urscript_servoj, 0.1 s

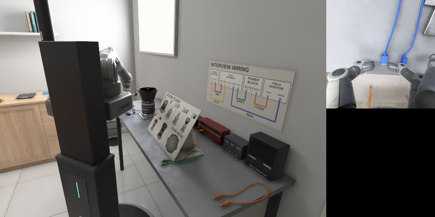R joints -39 78 -23 52 13 70 122, 668 348 28, -9 3 -100, -60 -80 3, 30, tips 0 -28 158, 30 125 157, 0 26 160, -30 125 157. Torso joints 873. Base. Camera -583 -602 579, 85 40 -33, 43 -90 1
servoj([-0.6735, 1.3627, -0.4097, 0.9080, 0.2250, 1.2135, 2.1208])
rq_move(204)
set_thumb([0.000, -0.028, 0.158])
set_index([0.030, 0.125, 0.157])
set_middle([0.000, 0.026, 0.160])
set_ring([-0.030, 0.125, 0.157])
set_torso([0.873])
set_base([0.000, 0.000, 0.0000])

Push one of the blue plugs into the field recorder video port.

servoj([-0.6588, 1.3576, -0.4193, 0.8950, 0.1998, 1.2595, 2.1005])
rq_move(203)
set_thumb([0.000, -0.027, 0.157])
set_middle([0.000, 0.027, 0.160])
set_ring([-0.030, 0.124, 0.156])
set_base([0.000, 0.000, 0.0001])
